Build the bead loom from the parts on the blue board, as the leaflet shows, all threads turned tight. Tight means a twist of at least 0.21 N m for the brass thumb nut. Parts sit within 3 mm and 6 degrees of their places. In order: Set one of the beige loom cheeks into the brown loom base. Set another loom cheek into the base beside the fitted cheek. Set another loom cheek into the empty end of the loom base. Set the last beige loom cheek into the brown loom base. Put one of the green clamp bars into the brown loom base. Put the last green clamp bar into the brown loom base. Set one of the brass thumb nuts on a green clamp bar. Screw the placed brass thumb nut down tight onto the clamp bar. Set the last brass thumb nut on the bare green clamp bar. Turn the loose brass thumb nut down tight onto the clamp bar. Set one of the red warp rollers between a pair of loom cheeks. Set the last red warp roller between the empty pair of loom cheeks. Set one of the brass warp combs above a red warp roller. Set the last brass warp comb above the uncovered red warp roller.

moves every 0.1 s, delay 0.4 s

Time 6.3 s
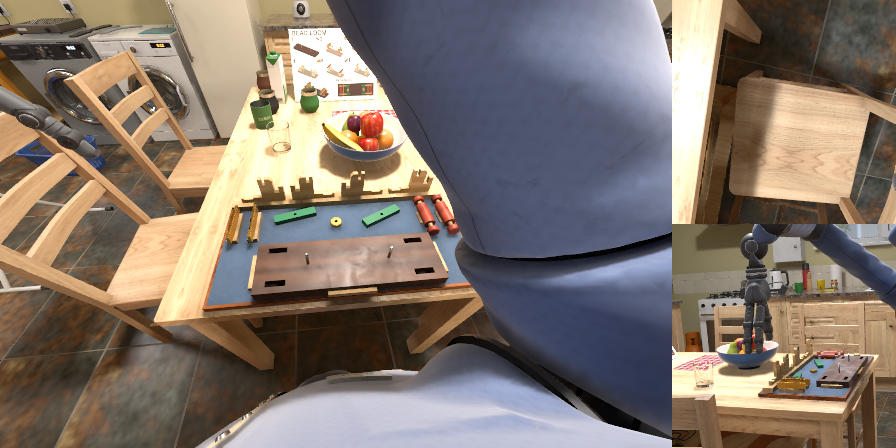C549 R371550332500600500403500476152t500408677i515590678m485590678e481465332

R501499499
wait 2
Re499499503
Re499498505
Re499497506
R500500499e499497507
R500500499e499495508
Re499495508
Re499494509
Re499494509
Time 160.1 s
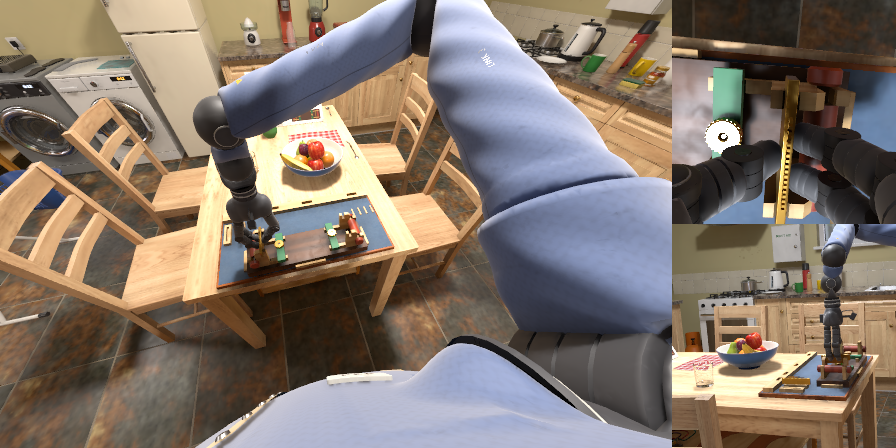C549 R441637354495600498404495473002t500488677i515513678m485512678e543514383

R499500499t500509496i500493497m500493497
Rt500503499i500498499m500498499
Rt500499500i500501500m500501500
Rt500498500i500502500m500502500
Rt500497500i500503500m500503500
Rt500496500i500504500m500504500
Rt500493500i500505500m500505500
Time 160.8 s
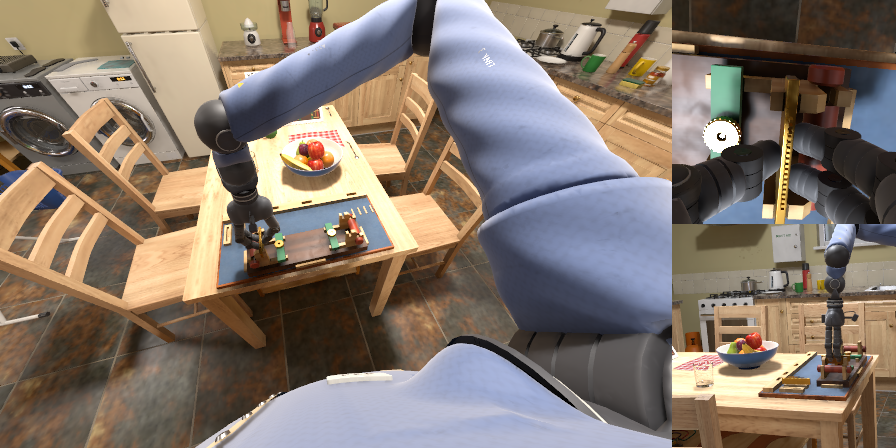C549 R441637354494600501404494473003t500487677i515513678m485513678e543514383

Rt500495499i500503500
hold
hold
R500497499
R500487499
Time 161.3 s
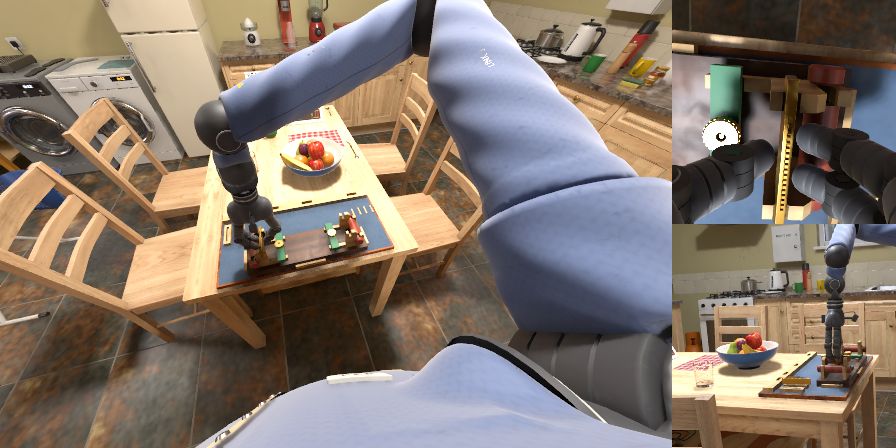C549 R441638354494600501404494473015t500481677i515518678m485518678e543514383

R497477501t500500501
R487472509
R475474519499501499500e487485494
R465482528
R460492533499501500500
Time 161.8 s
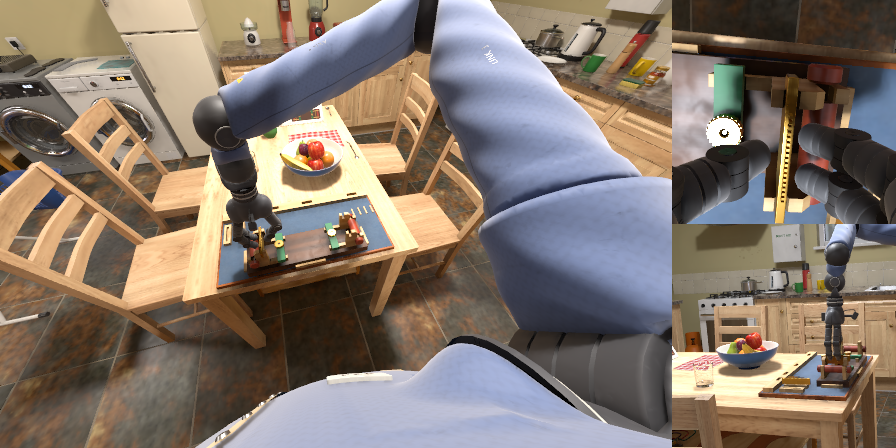C549 R441634354494600501404494473018t500479676i515519678m485519678e543513383

R460503534499501500500
R462509533e468512498
R467521528500501500500e469517499
R474530521e474523501
R485533512e483525503
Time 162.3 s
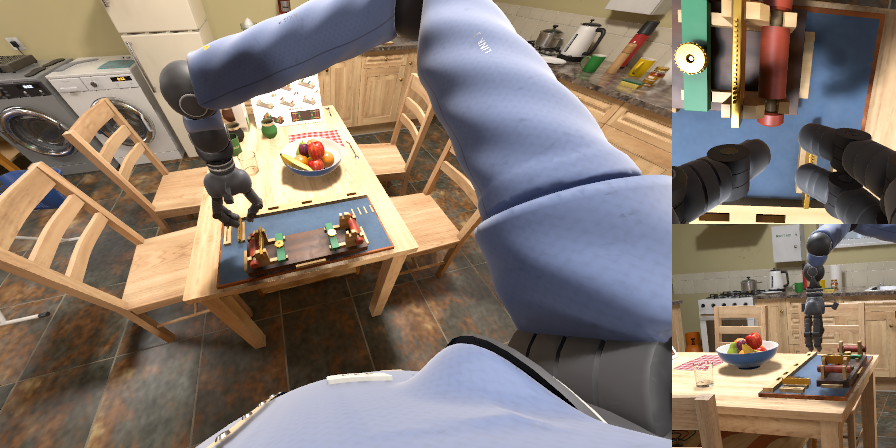C549 R426625368494600499404494474018t500479677i515519678m485519678e535507380

R494528505e493521504
R498517500e498513503
hold
hold
hold
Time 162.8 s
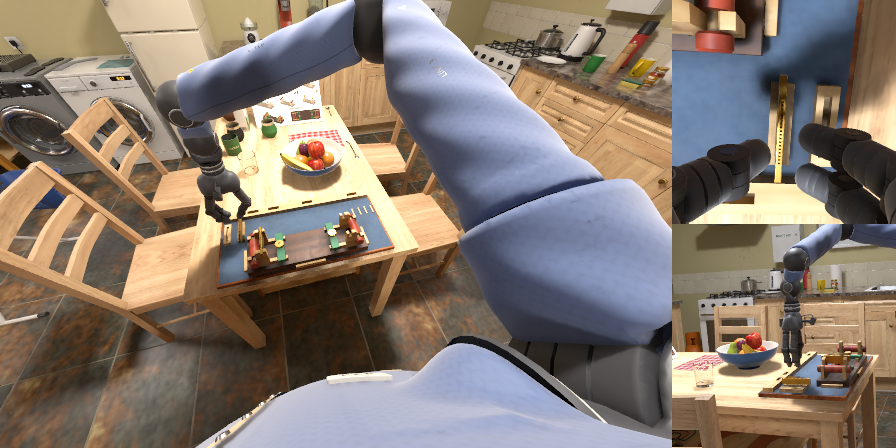C549 R413639380495600498403495475018t500479677i515519678m485519678e521516380

R500506500
R500514500
R500520500
R500522499
R500518499
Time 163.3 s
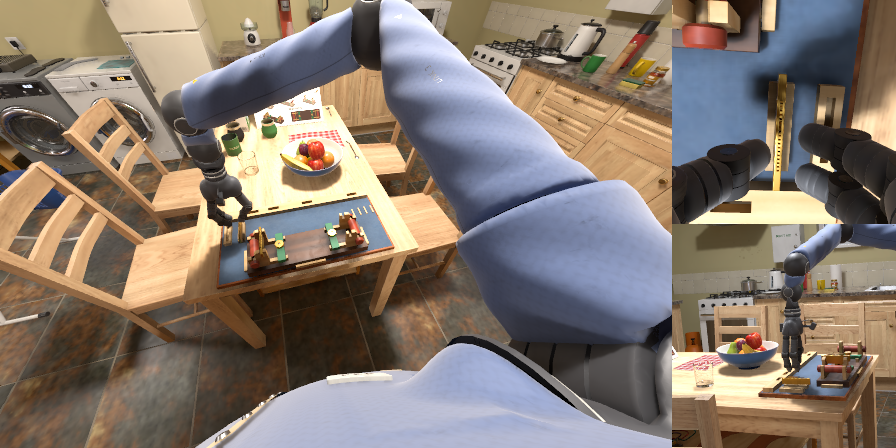C549 R413642380494600499403494475018t500479677i515519678m485519678e520519381

R500513498
R500507499
R500503499
hold
Rt500505500i500497501m500496500
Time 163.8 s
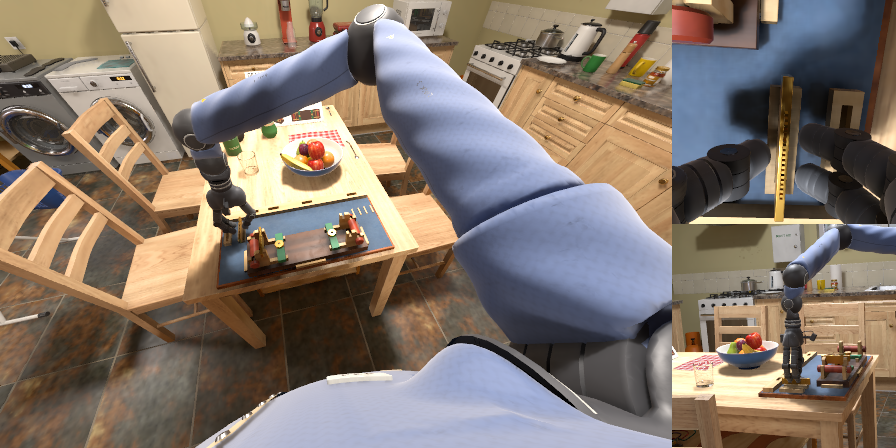C549 R413652380495600499403494475018t500479677i515519678m485519678e519526382

Rt500506500i500496501m500495500
Rt500506500i500495500m500495500
Rt500506500i500494500m500495500
Rt500506500i500494500m500495500
Rt500501500i500494500m500495500
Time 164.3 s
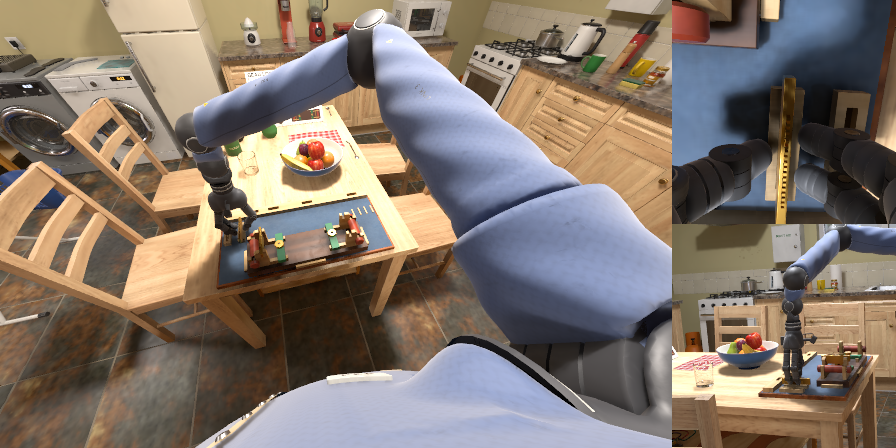C549 R413654381494600499403494475014t500482677i515518678m485517678e519528382

Rt500504498i500497499m500497499
Rt500509496i500495497m500495497
Rt500514494i500492496m500492496
Rt500513494i500492496
Rt500513494i500490496m500490496
hold
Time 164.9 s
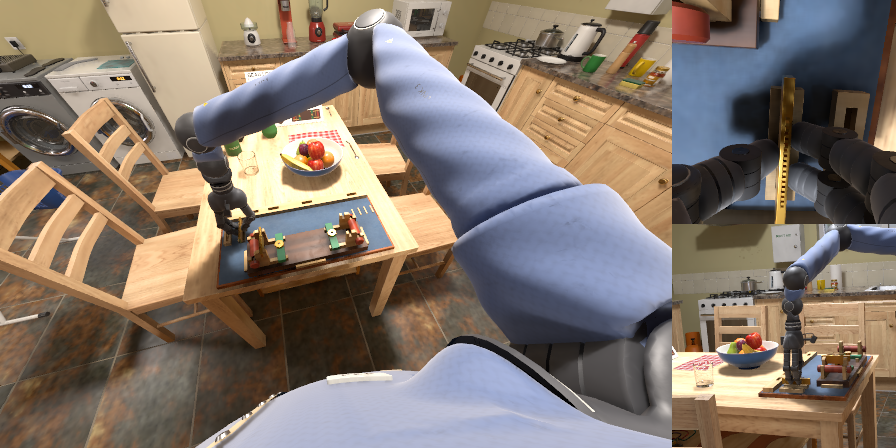C549 R413654381494600499403494475004t500486678i515512679m485512679e519527382

hold
R499494499
R499488499e501493499
R499482499e501488498
R500477499e503487498
R503470499e507483498
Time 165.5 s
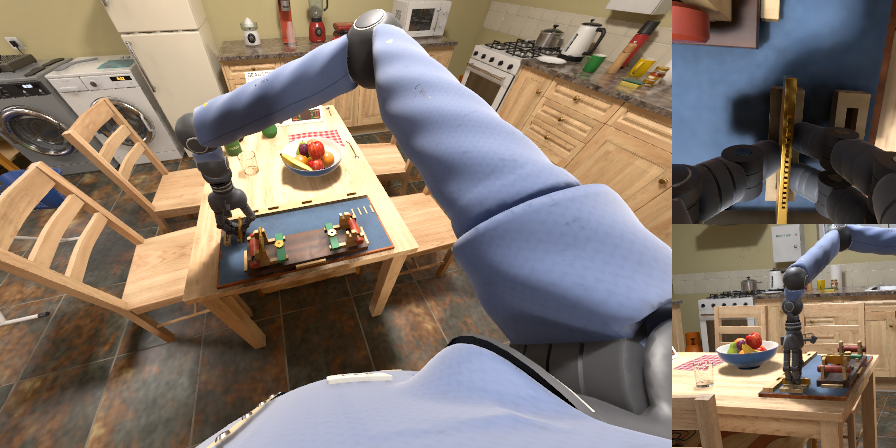C549 R413654380494600499403494475002t500488677i515512678m485512678e519528382

R508463499e512479498
R522459497e526476500
R538462495e541477502
R551471495499500499500e550481503
R558482495e554488503
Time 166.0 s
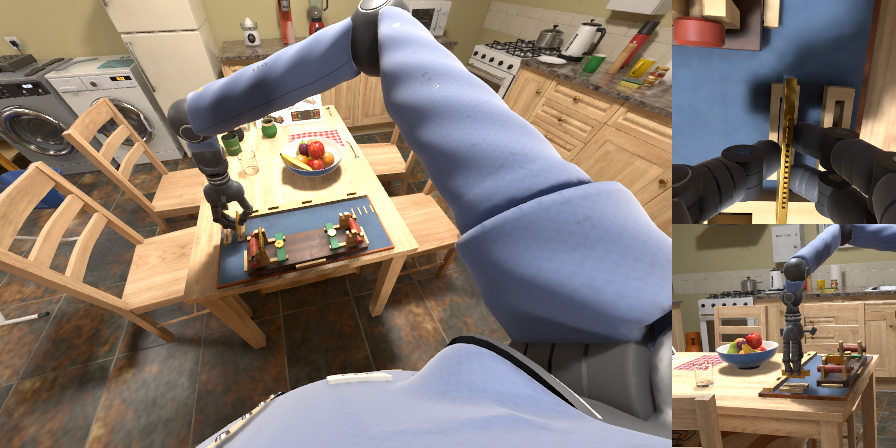C549 R414644380494600499403494475002t500488677i515512678m485512678e521521381

R560491494e556494503
R561495494498500499500e557497501
R561498493498500498500e556499499
R561500493e556501497
R561499494e557501494
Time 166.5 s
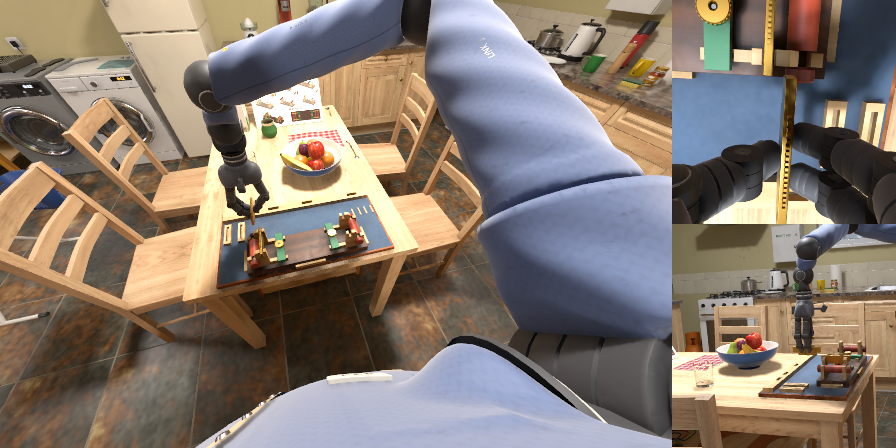C549 R435628379494600499403494475002t500488677i515512678m485512678e543509381

R561499494499500498500e558501492
R561499494498500498500e558502489
R561499494e559503486
R559499494e558505484
R556499494499500498500e554505483
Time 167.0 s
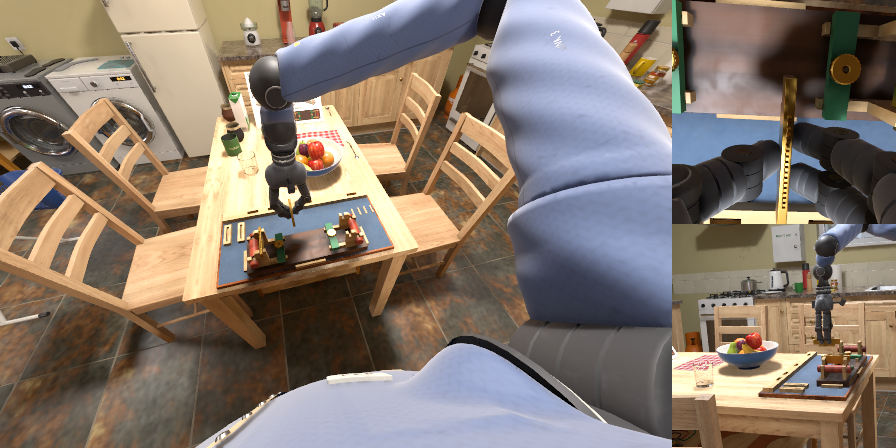C549 R467627375495600498403495475002t500488677i515512678m485512678e574507379

R543502494e541507486
R529504496e528507490
R514503498499500499500e514504495
R504500499
hold
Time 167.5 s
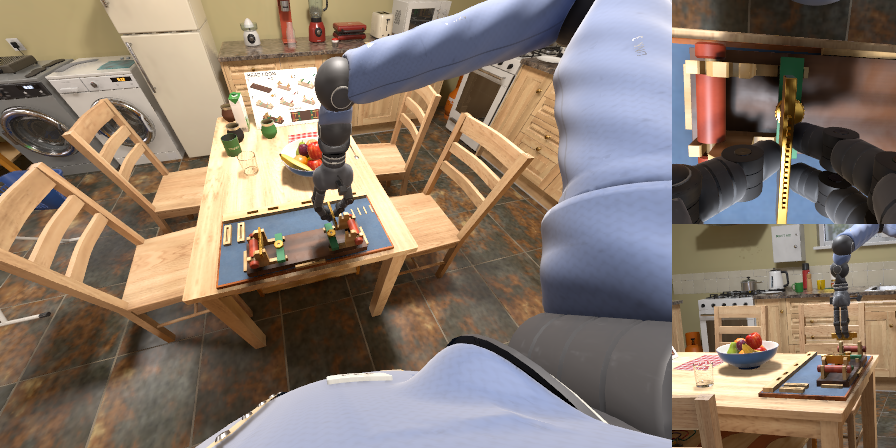C549 R499627372496600496403496475002t500488677i515512678m485512678e605509371

hold
R500500499503500502500
R501502499505500504500
R501502499504500503500
R500502499
